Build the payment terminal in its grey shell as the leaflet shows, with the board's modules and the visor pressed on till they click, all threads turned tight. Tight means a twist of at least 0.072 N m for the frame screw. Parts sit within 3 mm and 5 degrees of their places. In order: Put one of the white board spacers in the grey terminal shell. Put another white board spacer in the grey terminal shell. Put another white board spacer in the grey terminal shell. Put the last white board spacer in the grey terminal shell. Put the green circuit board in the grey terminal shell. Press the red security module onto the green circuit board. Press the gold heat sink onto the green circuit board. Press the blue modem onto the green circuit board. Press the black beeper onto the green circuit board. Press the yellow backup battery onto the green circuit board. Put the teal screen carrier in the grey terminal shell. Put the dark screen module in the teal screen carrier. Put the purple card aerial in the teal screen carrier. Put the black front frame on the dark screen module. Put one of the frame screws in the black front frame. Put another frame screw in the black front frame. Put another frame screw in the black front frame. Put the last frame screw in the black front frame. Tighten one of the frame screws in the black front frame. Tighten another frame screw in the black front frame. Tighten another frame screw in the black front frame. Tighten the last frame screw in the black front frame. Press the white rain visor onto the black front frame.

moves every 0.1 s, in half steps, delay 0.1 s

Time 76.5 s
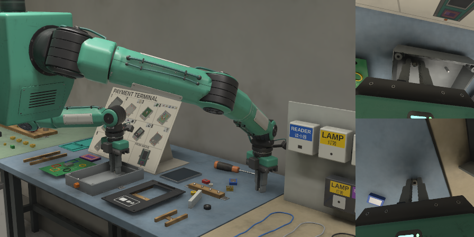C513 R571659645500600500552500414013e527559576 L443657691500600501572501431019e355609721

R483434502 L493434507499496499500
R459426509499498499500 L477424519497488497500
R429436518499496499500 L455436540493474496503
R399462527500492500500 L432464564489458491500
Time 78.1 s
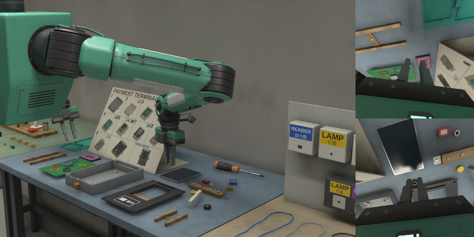C513 R490643668500600500566500425013e527554586 L389641750530591472586487550022e289585725

R382498532499492501500 L535506616482460498500
R379498532500492503500 L565508609486468497500
R393506527501492501500 L581508600490476495500
R422522519 L588508593493480496500
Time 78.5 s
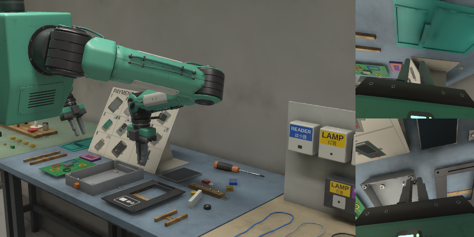C513 R465642675500600500571500429013e521559603 L397642774540586469568494573022e301590729

R452538510 L592506592494480497500
R477546502500498500500 L595506595493480498500
R496538498 L598508581493482498500
L609512557494484497500
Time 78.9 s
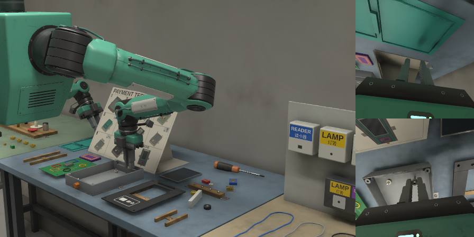C513 R456651677500600500572499431013e516566612 L415645795547583469557498582022e328592737

R500502497 L612514526497488497500
L602514489499494499500
R500498497 L586514466
L573514455
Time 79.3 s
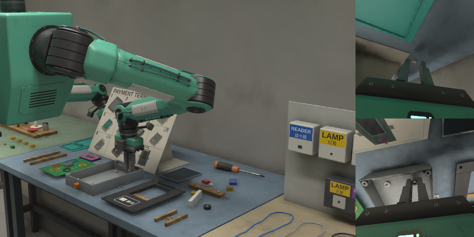C513 R456652677500600500572500431013e515567612 L437649799551580469550501586022e354588740

L562512458503500500500
L553510463
L536504474
L519500485
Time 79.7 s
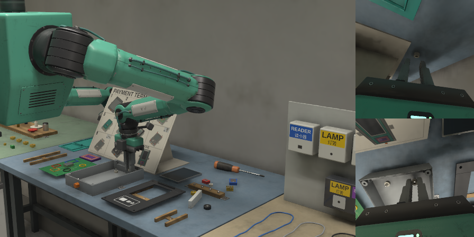C513 R456652677500600500572500431013e515567612 L449652791551581470550500586022e362590737

hold
hold
hold
hold
L500496494
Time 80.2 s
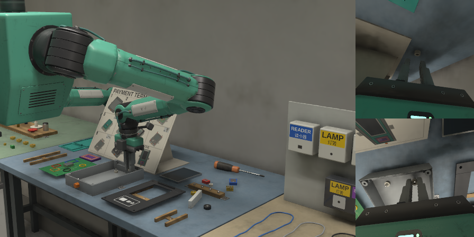C513 R456652677500600500572500431013e515567612 L450652791551581470550500586022e363591736

R503500494 L502494493
hold
hold
hold
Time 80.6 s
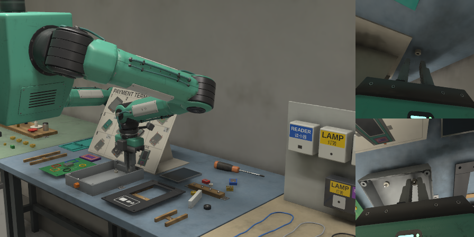C513 R457652677500600500572500431013e515567611 L451652790551581470550500587022e363591736

R497500497 L499498499
R496500496 L496500501
R495502494 L493500504
R493502493 L493498504
R492504494 L494500503
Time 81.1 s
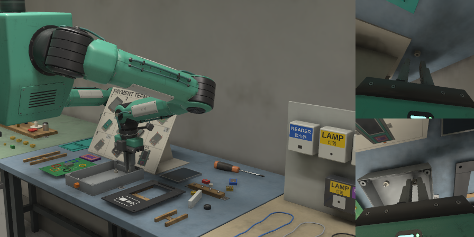C513 R456653677500600500572500431013e515567611 L450652791551581470550500586022e363590736

R496506496 L497504500
R500508497 L499508499
R500510497 L499508496
R499510499 L499508496
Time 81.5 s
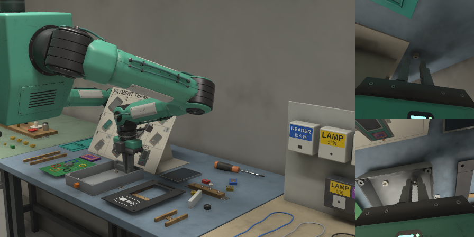C513 R455654676500600500572500431013e515568611 L450653792551581470550500586022e364590736

R500498497 L499496496
hold
L497492497
hold
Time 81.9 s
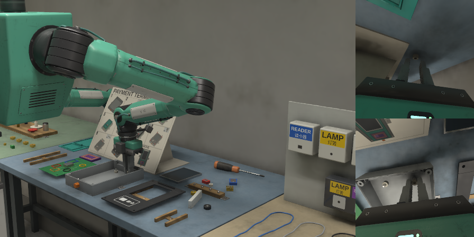C513 R455654676500600500572500431013e515568611 L450654792551581470550500586022e364590736

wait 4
R500500500
hold
R499500499
R497500497
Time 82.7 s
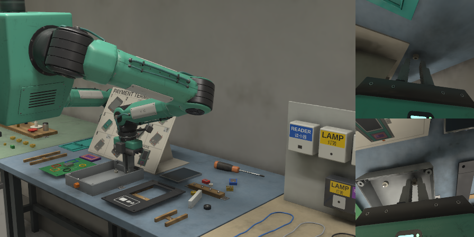C513 R455654677500600500572500431013e515568612 L449654792551581470550500586022e364590736

hold
R497498494
hold
R500498494
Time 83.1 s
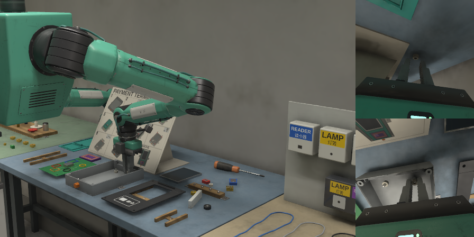C513 R455655676500600500572500431013e514569612 L450654792551581470550500586022e364590736

hold
R503498494
R503498497
hold
R501500499500500500500
R500500497
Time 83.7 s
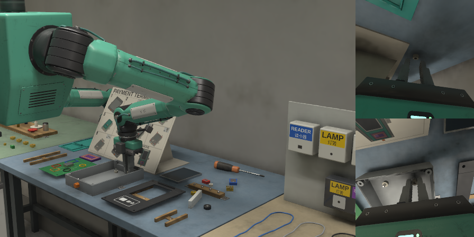C513 R455655676500600500572500431013e515568611 L449654792551581470550500586022e364590736

R499500496
R499504496
R500508497
R500508497
R500508497
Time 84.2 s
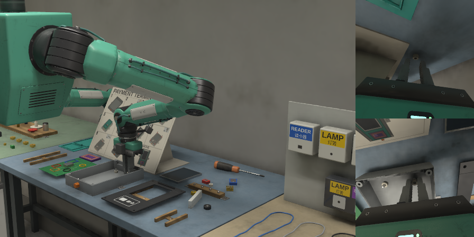C513 R455656676500600500572500431013e514569611 L450654792551581470550500586022e364590736

R500508497
R500508497
R500508497
R500508497
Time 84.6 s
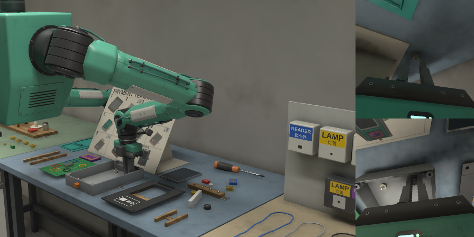C513 R455658676500600500572500431013e514570611 L450654792551581470550500586022e364590736

hold
hold
L500498497
L500500497
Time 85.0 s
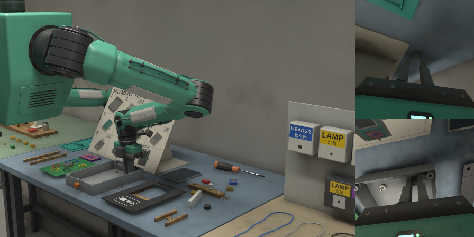C513 R455658676500600500572500431013e514570611 L449654792551581470550500586022e364590736

L500504497
L497506497
L497508497
L497508497
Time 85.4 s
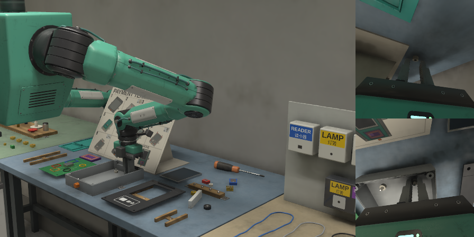C513 R455658676500600500572500431013e514570611 L449655792551581470550500586022e365590736

L500508497
L500508497
R500498497 L499496496
hold
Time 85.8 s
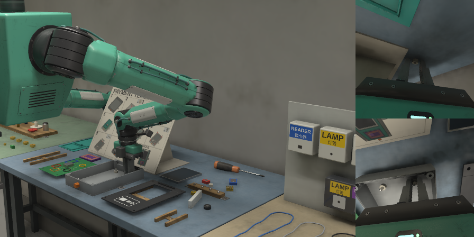C513 R455658676500600500572500431013e514570611 L449657792551581470550500586022e367589736

hold
hold
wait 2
R500498497500500500510 L500498497500500500477
R500498497500500500507
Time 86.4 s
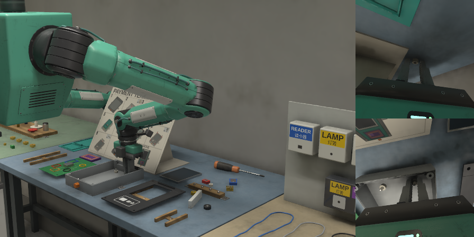C513 R455658676500600500572500431013e514570611 L449657792551581470550500586022e366590736

hold
hold
hold
R499482499 L497484497
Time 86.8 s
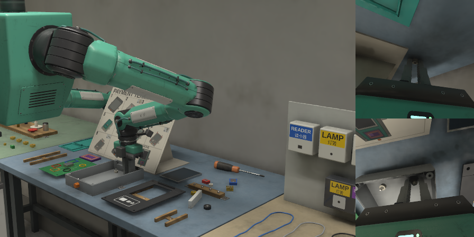C513 R455658676500600500572500431020e514570611 L449657792551581470550500586012e366589736

R500454497 L492464500
R511428495500508500500 L473456512
R531410490500520500510 L448466524
R563424482500536500500 L431474535
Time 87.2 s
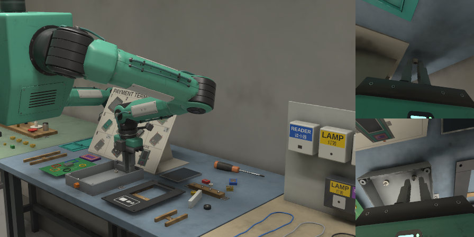C513 R456650676500600500571500430020e516566610 L447652793551581470550500586012e362590737

R591456474500554500500 L422478537500500500500
R613486471501568501500 L407476521504506502500
R621502468501572501500 L394478493506512503500
R621510465500574500500 L390480456508520503500
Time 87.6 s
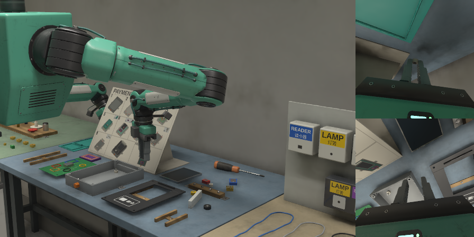C513 R474640672500600500542500409030e523560597 L431647800550581471551499586012e351589739

R617510467500572500500 L400484423508526503500e376522479
R620510470500570500500 L409486407508530503500
R620512470500572500500 L414488400507532502500
R618512471500572500500 L418488399506532503500
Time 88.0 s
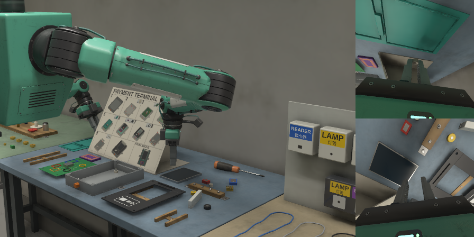C513 R499642666500600500489500401030e526559580 L409644787543585469565495576012e323594735

R620512470501572499500 L418490399506532503500
R606516472501562499500 L427490393508536503500
R584524476500550500500e499504490 L437490384508542503500
R554532485500532500500 L453492377508546506500
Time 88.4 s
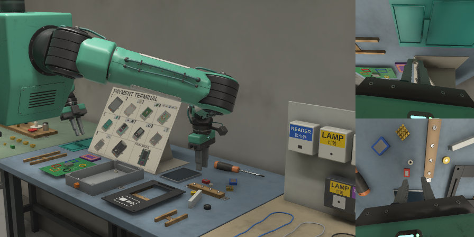C513 R524645660500600500442500418030e527560571 L393641766533588465581492558012e301592728

R523538495501514499500 L473494378508550506500
R504534499 L494496371508554509500
R499516499 L514496374508556509500
L528498375505558509500
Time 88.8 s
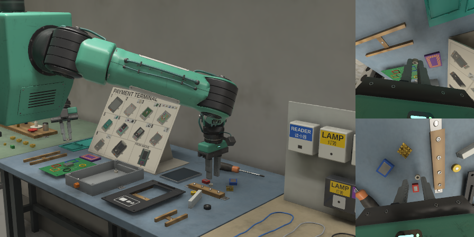C513 R531652658500600500430500428030e526562572 L387640741516592463597493525012e292588725

L535498382503558509500
L540496380501558510500e586540512
L542496381498556510500e594516532
L540496382495556510500e606494548
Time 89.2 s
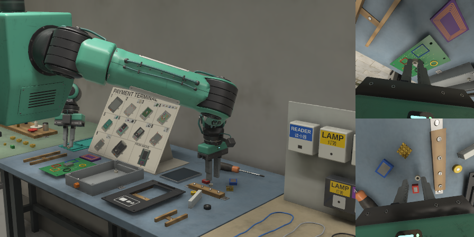C513 R531653658500600501431500428030e526562572 L394640715494593464599500483012e304595727

L539496387493554510500e619484550
L539496384488554511500e636482545
L539496384484554512500e649478536
L539496384481554512500e657482517
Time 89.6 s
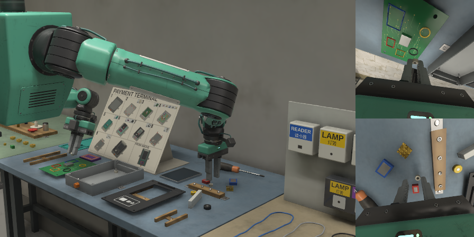C513 R531653658500600501431500428030e526562572 L402640691473590467584505446012e329593736

L540496385480552511500e657486498
L533510403481542509500e633488487
L523532431486528508500e593500479
L511546462491516505500
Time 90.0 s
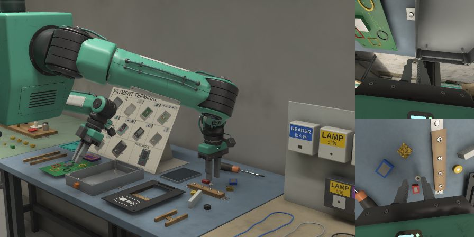C513 R531653658500600501431500428030e526562572 L411640668453583470558503418012e360590737

L502550484496506501500
L497536497
L497516500
hold
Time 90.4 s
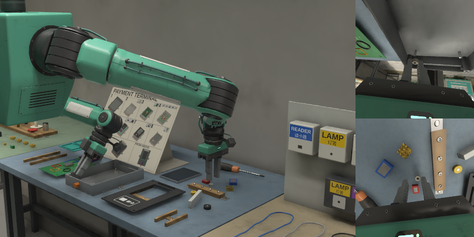C513 R531653658500600501431500428030e526562572 L412649663449581470552501414012e365593733

hold
hold
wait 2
R496496501 L497500503
R494496503
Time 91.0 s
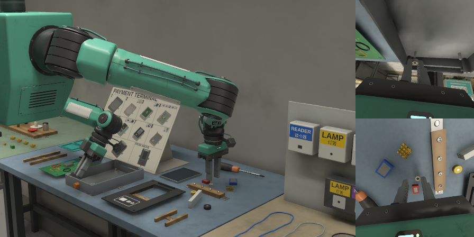C513 R531653658500600501431500428030e526562572 L412650663449581470552500415012e365593733

hold
R497498500 L497500500
hold
R497498497500504500500
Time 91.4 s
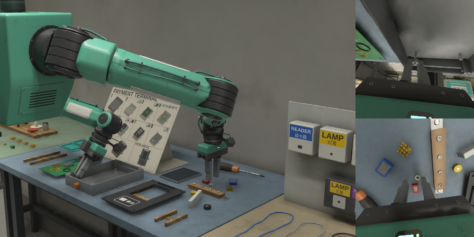C513 R531653659500600501431500428030e526562572 L412650663449581470552500415012e365593733

R494498497500516500500 L497502500
R492500497500528500500 L496504498
R490502495500534500500 L496506498
R492502494500532500500 L497508500
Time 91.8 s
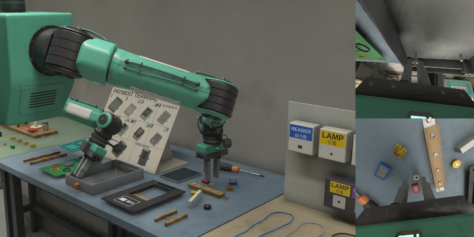C513 R530653658500600501421500438030e526563571 L412651663449581470552501415012e365593733

R494504497500520500500 L497510500
R496506498 L499510499
R497508500 L499510499
R497508500 L497508500
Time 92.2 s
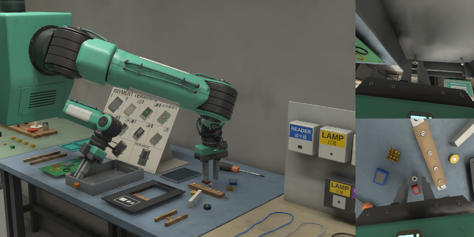C513 R529655658500600501415500448030e525564571 L412653663449581470552500415012e364594733

R497508500 L499508501
R497508500 L499508501
R499508499 L497510500
R497508500 L497508500
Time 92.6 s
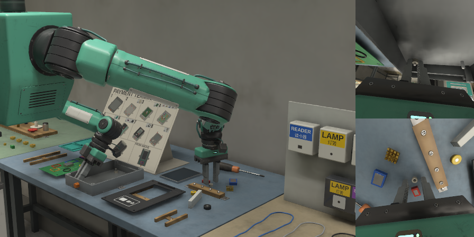C513 R529657658500600501415500448030e525565571 L412655663449581470552500415012e364595732

R497510500 L497504500
R499494499 L497498500
R499490499
hold
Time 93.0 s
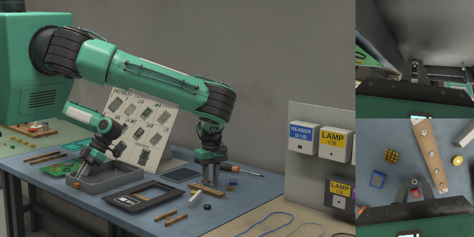C513 R529657658500600501415500448030e525566572 L412656663449581470552500415012e364595732

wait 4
R497500500
R499504501
R499508501
R497508500
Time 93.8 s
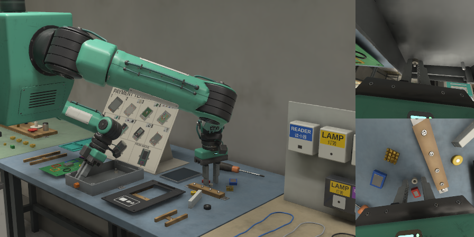C513 R529658658500600501415500448030e525566572 L412656663449581470552500415012e364595732

R497508500
R499508499
hold
R497498500
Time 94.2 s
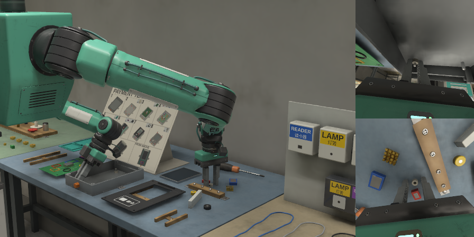C513 R529660658500600501415500448030e525566572 L412655663449581470552500415012e364595732

hold
hold
hold
hold
hold
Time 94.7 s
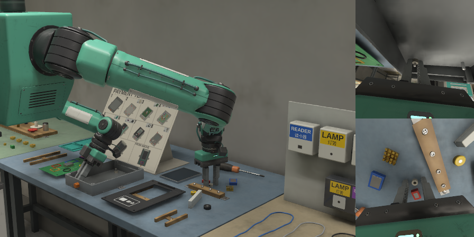C513 R529660658500600501415500448030e525566572 L412656663449581470552500415012e364595732

R499498499499502499470 L497498500500500500510
L497498500500500500507
R497498500500500500500
hold
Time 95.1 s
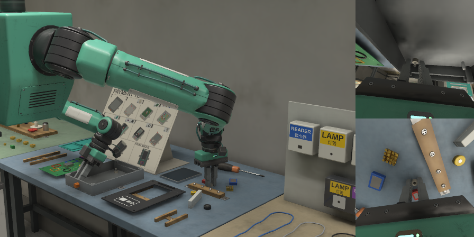C513 R529660658500600500414500449013e525566572 L412655663449581470552501415019e364595732

R499486499 L499488499
R497460500 L499464499
R484438498500502500500 L496432504499504496500
R462428495500506500500 L492406515496510490500
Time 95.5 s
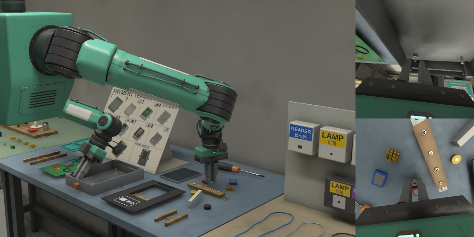C513 R529655658500600500414500448013e525565571 L412650663449581470552500414019e364594733

R434436491500510500500 L483404532494526479528
R403460490500514500500 L474426557490548463500
R386486487499516499500 L464460575487566454500
R377496486499518501500 L459490591489580447500
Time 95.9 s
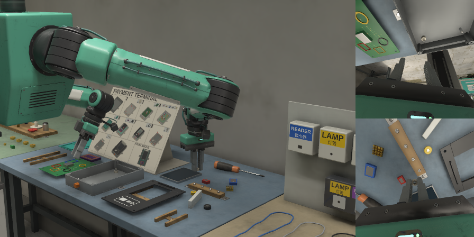C513 R514644656500600501410500456013e526561567 L408634672460589477527487405047e359585741

R377496486499518501500 L456512593493588449500
R377496486500518500500 L458520595500592450500
R377498486500518500500e491526528 L462518588506588456500e385438521
R379498485500518500500e489530535 L467516575508576465500
